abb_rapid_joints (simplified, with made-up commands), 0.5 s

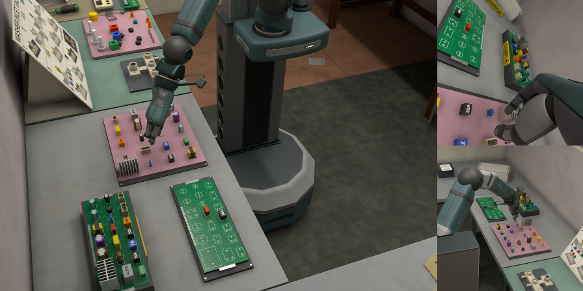R joints 53 35 92 12 -21, 457 -521 90, -12 -20 -97, 81 -59 2, 11, tips 15 28 124, 15 65 126, 6 43 74. Torso joints 541. Base. Camera 1404 -674 909, -70 25 -67, 34 94 0
MoveAbsJ [52.9,35.5,91.9,12.2,-21.1], v10, fine, tool0;
g_MoveTo 11.4;
Set_thumb [15.3,28.0,124.4];
Set_index [15.1,65.4,125.6];
Set_middle [6.3,43.4,74.1];
Set_torso [540.8];
Set_base [0.0,0.0,0.0];

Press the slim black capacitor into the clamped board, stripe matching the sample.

MoveAbsJ [60.9,33.0,96.3,13.0,-13.3], v200, fine, tool0;
g_MoveTo 11.3;
Set_thumb [15.1,27.9,124.4];
Set_index [14.6,65.1,125.5];
Set_middle [6.3,43.5,74.3];
